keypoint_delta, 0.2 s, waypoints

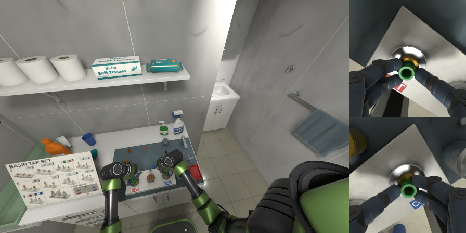R -58 801 304, 6 100 -4, 94 -7 -32, 15, tips 0 -18 145, 12 14 146, -12 15 147. L -259 801 261, -6 100 -4, 75 7 66, 15, tips 0 17 145, 12 -16 146, -12 -14 146. Base. Camera 1792, 0 69 73, 100 0 0

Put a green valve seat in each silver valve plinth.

R472473508484500508515498496t500490500i500513500m500512500 L486471480517501516495502493t500510500i500490500m500487500 B500500500
